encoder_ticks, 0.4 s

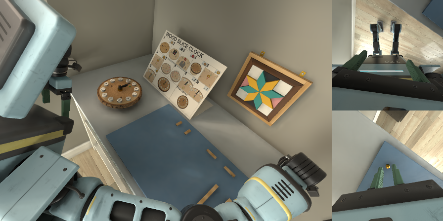R joints 131 84 -79 48 -99 101 -146, 389 -781 42, 1 1 -100, -94 -33 -1, 24. L joints 141 6 -70 107 -48 100 -82, 284 -26 176, -38 1 -93, -22 -97 8, 110. Torso joints 229. Base. Camera 62 -487 624, 66 20 -73, 41 -91 12
3538,2999,1153,2596,923,3196,391,24,3651,2119,1257,3268,1498,3182,1114,110,229,0,0,2048

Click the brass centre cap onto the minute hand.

3503,3008,1142,2609,952,3163,399,24,3651,2120,1257,3268,1499,3182,1114,110,229,0,0,2048
